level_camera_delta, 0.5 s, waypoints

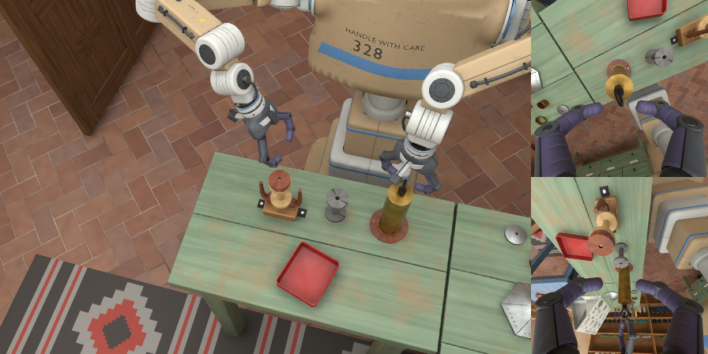R -17 1041 616, 43 88 -21, 43 0 90, 43, tips 0 -30 130, 0 29 131. L 246 1040 527, 0 100 0, -79 0 62, 44, tips 0 31 130, 0 -30 130. Base. Camera 1292, -5 88 47, 100 6 0

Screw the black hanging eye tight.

R500500500500500500499t500500500i500500500 L533450542500500500499t500500500i500500500 B500500500
